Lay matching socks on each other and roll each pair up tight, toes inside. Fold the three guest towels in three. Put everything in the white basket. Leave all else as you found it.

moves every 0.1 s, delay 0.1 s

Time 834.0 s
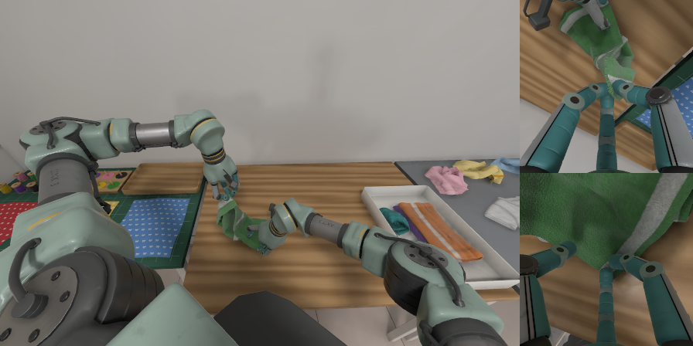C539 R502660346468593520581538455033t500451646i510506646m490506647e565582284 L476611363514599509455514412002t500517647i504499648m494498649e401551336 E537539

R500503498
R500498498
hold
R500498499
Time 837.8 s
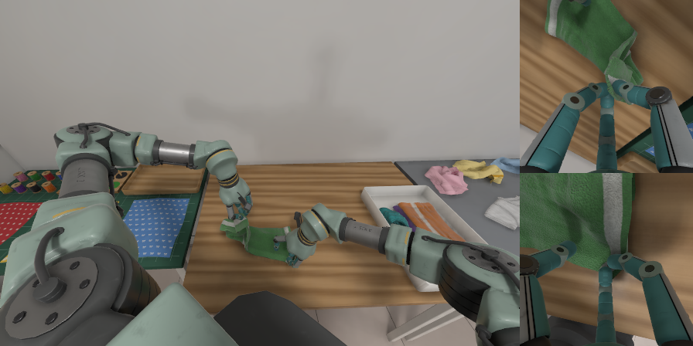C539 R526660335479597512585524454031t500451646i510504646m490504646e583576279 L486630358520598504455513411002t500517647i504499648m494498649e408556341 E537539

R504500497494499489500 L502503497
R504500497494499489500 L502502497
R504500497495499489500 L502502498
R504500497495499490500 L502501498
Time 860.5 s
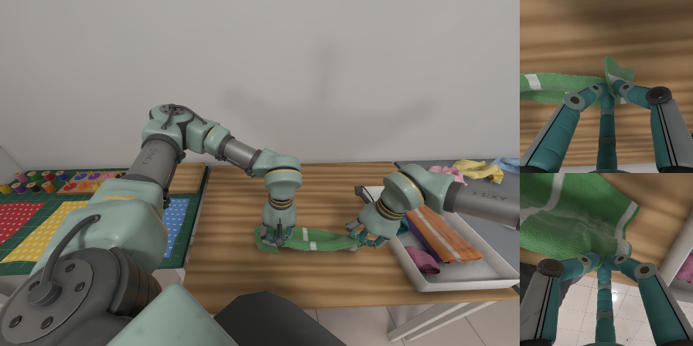C539 R578626333498599513598505479003t500482646i506501645m496499645e612544267 L516627333500600497410499457002t500517647i504499648m494498649e451551357 E537539

R497511485497502500500 L497512489497503500500
R497512485 L497512489498504500500
R497512485498502500500 L497512489498504500500
R497512486498502499500 L497512489498504499500
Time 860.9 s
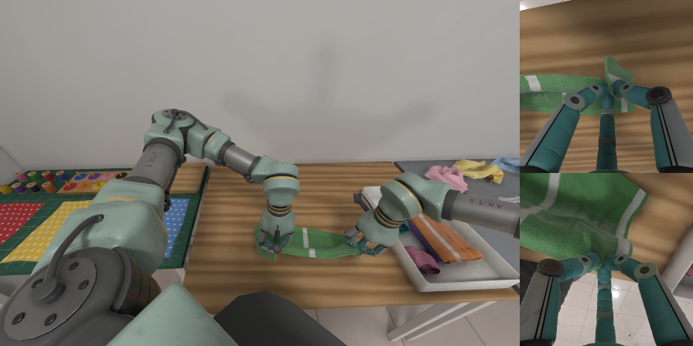C539 R577630329498599510597504478003t500482646i506501645m496499645e613545267 L515631331500600494409498460002t500517647i504499648m494498649e451553357 E537539

R498512486498502499500 L497512489498504499500
R497512486497502499500 L497512489498504499500
R497512486497502500500 L497512489
R497512486498503500500 L497512489498503500500
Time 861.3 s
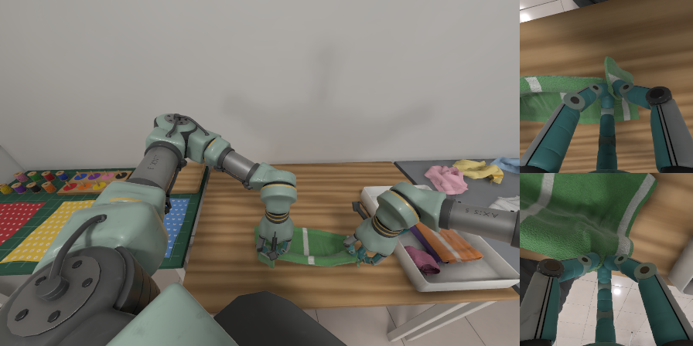C539 R576634325499600508597503476003t500482646i506501645m496499645e614547267 L514635328501600492407498464002t500517647i504499648m494498649e451556357 E537539

R497512486498503500500 L497512490499504500500
R497512486498503500500 L497512490498504500500
R497512486498502500500 L497513490498504500500
R497513486498502500500 L497512490498504500500
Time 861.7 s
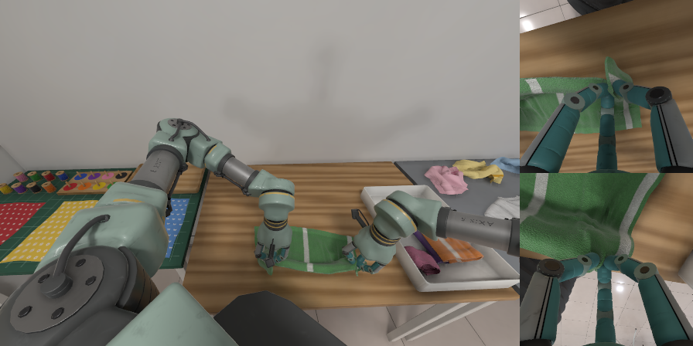C539 R575638321499600505596502473003t500482646i506501645m496499645e614550266 L513639325501600490406497467002t500517647i504499648m494498649e451559357 E537539

R497513486498502500500 L497513490498504500500
R497513487498502500500 L497512490499504499500
R497513487498502500500 L497512490499503499500
R497513487498502500500 L497512490499503499500
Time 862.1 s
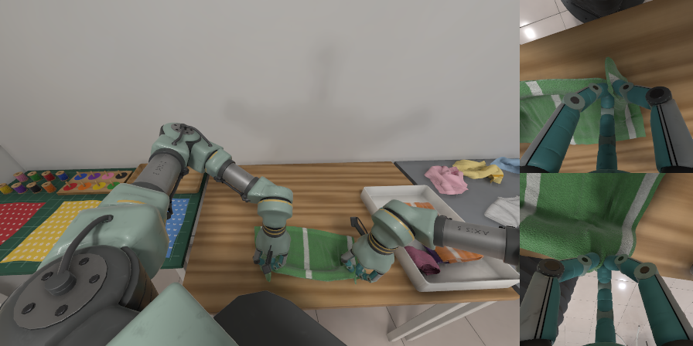C539 R574643317499600503596502470003t500482646i506501645m496499645e615552266 L512643322500599488404497471002t500517647i504499648m494498649e452562357 E537539

R497513487499502499500 L497513489499503500500
R497513487499502499500 L498513489499503500500
R497514487 L497513490499503500500
R497514488499502500500 L497513490498503500500
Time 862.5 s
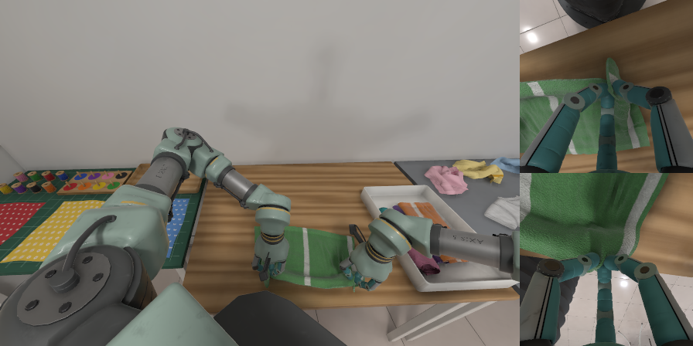C539 R574647313500600501595501468003t500482646i506501645m497499645e615555266 L511648319501599487403497474002t500517647i504499648m494498649e452565356 E537539

R497514488500502500500 L497512491
R497513488 L498512490499503499500
R497513488500502500500 L498512491499502499500
R498512489 L498511491499502499500
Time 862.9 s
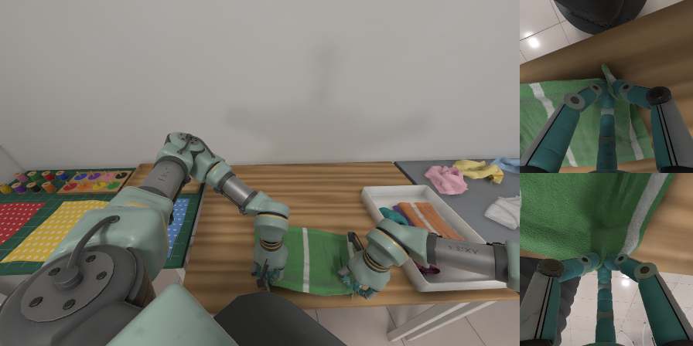C539 R573652310500600501594500466003t500482646i506501645m497499645e615558265 L510652317500599485403497477002t500517647i504499648m494498649e453568356 E537539

R498510491499502500500 L498509492499502500500
R499508493 L498507494
R499504495 L499504496
hold
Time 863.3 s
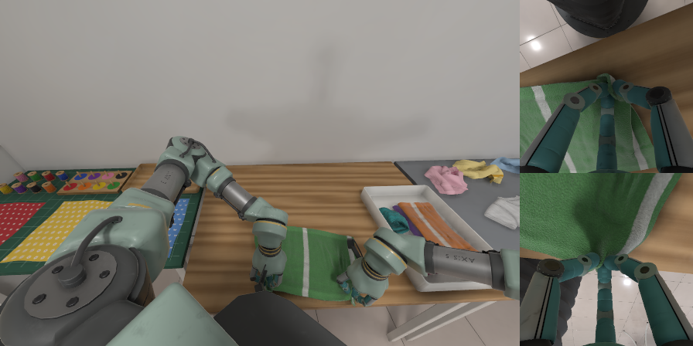C539 R572656307500600500594500465003t500482646i506501645m497499645e615561265 L510655315501599484402497479002t500517647i504499648m494498649e453571356 E537539

hold
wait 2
Rt500490501i504505501m496505501
R500499499t500489501
Rt500489501i503504501m496505501
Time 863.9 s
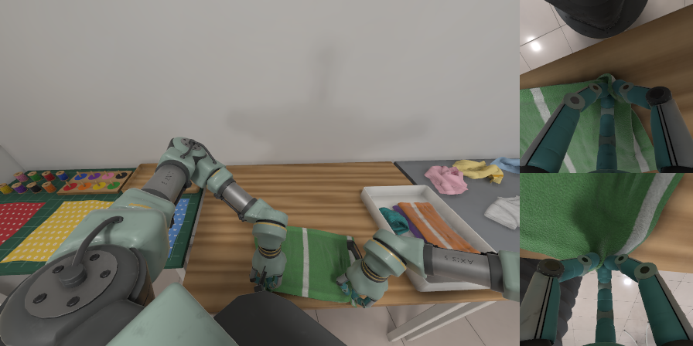C539 R572656307500600500593500464004t500481646i507502646m496499645e615561265 L510656314501599484402497479002t500517647i504499648m494498649e453571356 E537539

Rt500488501m495505502
Rt500488500
Rt500488500
Rt500488500
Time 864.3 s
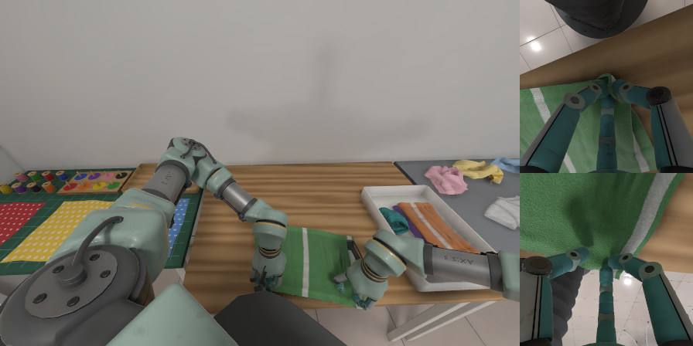C539 R572656307500600500593500464022t500465647i510506647m491505646e615561265 L510656314501599484402497479002t500517647i504499648m494498649e453571356 E537539

Rt500490500
hold
hold
hold
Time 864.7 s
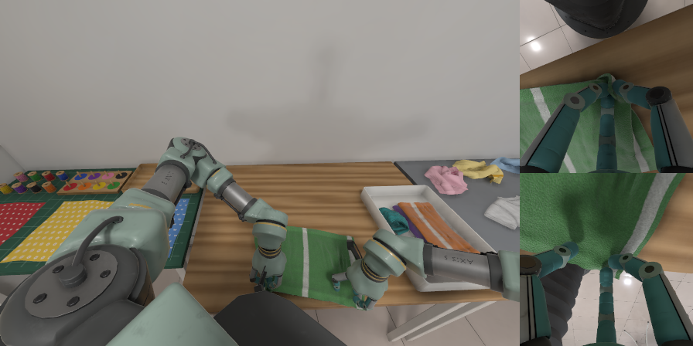C539 R572656307500600500593500464031t500453647i510506647m490506647e615561265 L510656314501599484402497479002t500517647i504499648m494498649e453571356 E537539

hold
Lt500507499i504496501m496496501
Lt500508500
Lt500508500
Lt500511501i504496500m495497500
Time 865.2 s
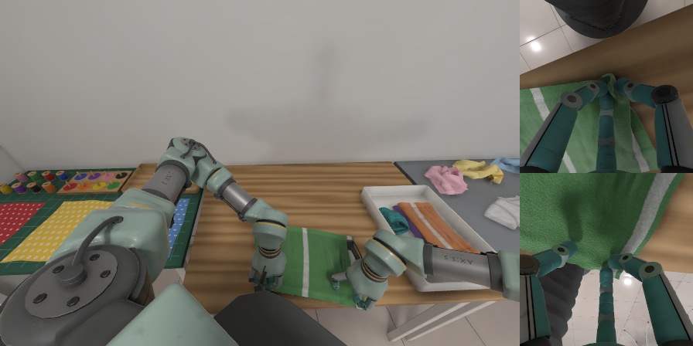C539 R572656307500600500593500464032t500452647i510506647m490506647e615561265 L510656314501599484402497479011t500523646i507497649m492495650e453571356 E537539

Lt500511501i505497500m495497500
Lt500511501
Lt500512500i502499499m498499499
Lt500511499m501500498
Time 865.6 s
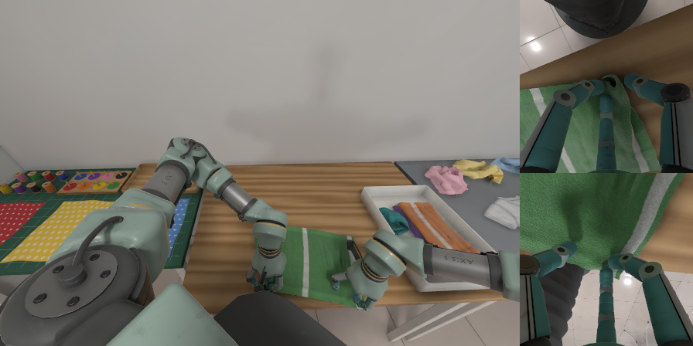C539 R572656307500600500593500464032t500452647i510506647m490506647e615561265 L510656314501599484402497479026t500535647i511494649m487493650e453571356 E537539

Lt500511499i499500498m502501498
Lt500508500m502501498
Lt500505500i499500499
hold
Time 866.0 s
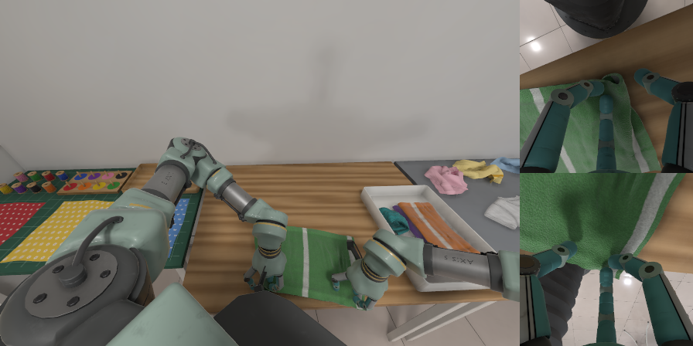C539 R572656307500600500593500464032t500452647i510506647m490506647e615561265 L510656314501599484402497479032t500548647i510494647m489494647e453571356 E537539

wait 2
R500493498500501500500 L499493498500499500500
R500487499500502500500 L499487499500498500500
R500479499501504500500 L498479500500497500500
R500474499501506500500 L497475500500495501500
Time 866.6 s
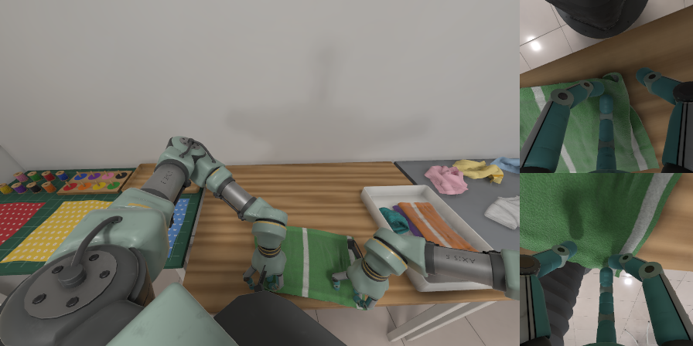C539 R572654307500600500593500463032t500452647i510506647m490506647e616560265 L509654314501599484402497478033t500549647i510494647m490494647e453571356 E537539

R500474499501509500500 L498474502501492501500
R500476500500513500500 L498476503501488502500
R499482500500517500500 L500479507501484502500
R499485500500521500500 L500482510501480503500
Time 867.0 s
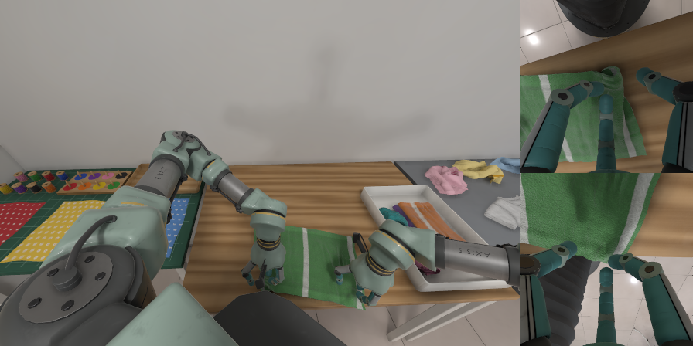C539 R572647307500600500589500454032t500452647i510506647m490506647e617556264 L509647315501599485405496470033t500549647i510494647m490494647e451567356 E537539

R498488499500524500500 L501484513501477503500
R498489499500525500500 L501486516501476504500
R497491500500526500500 L501487519501476504500
R497492500500526500500 L502488521501476503500
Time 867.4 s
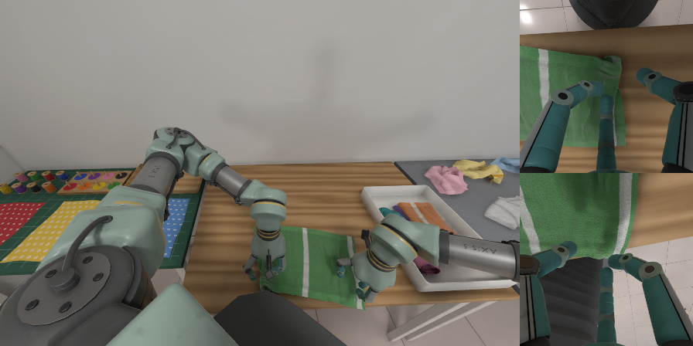C539 R571643307500600500575500434032t500452647i510506647m490506647e617555263 L509642320501599486415494448033t500549647i510494647m490494647e448564356 E537539

R496493500500526500500 L502490523502475503500
R496493500500525500500 L503491524502475503500
R496494499500525500500 L503492524502475504500
R496495500500525500500 L503493524501476504500
